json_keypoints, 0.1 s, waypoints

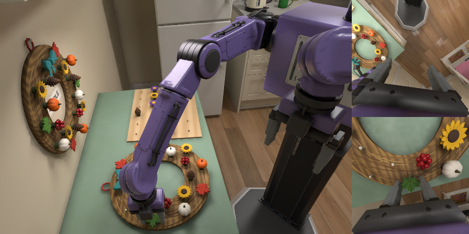R 608 -182 47, -6 3 -100, -75 66 7, 48. L 382 55 362, 0 0 -100, 0 100 0, 94. Base. Camera 769 146 738, -49 -59 -64, -74 67 -5
{"right": {"points": [614.6, -186.5, 166.7, 633.3, -204.7, 44.7, 582.1, -159.9, 49.2]}, "left": {"points": [381.7, 55.1, 481.6, 381.7, 112.0, 361.5, 381.9, -2.0, 361.6]}, "base": [0.0, 0.0, 0.000]}

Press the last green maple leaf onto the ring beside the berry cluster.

{"right": {"points": [615.3, -186.8, 169.0, 630.3, -202.6, 47.5, 586.7, -164.2, 51.1]}, "left": {"points": [382.7, 54.7, 481.5, 382.6, 111.6, 361.5, 382.8, -2.4, 361.6]}, "base": [0.1, 0.1, 0.001]}
